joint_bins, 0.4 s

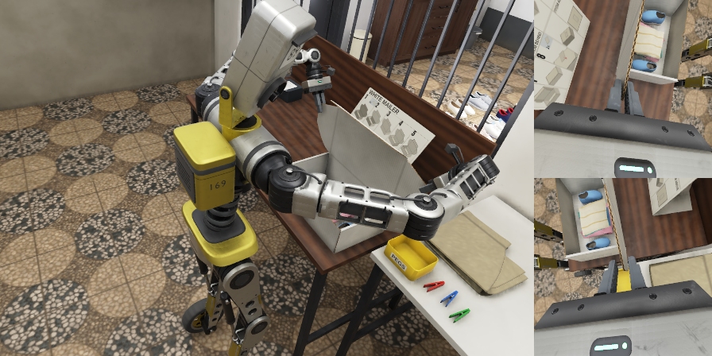R joints 94 50 -94 63 126 -80 -80, 553 -272 1082, 6 58 -82, 100 -1 6, 20. L joints 93 47 -95 57 128 -83 -83, 556 276 1065, 0 -57 -82, -100 1 -1, 8. Torso joints 481. Base. Camera -370 -746 1824, 43 63 -64, 86 -50 8

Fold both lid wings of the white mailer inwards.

123 125 125 132 128 138 129 46 128 128 128 128 128 128 128 21 128 128 128 128
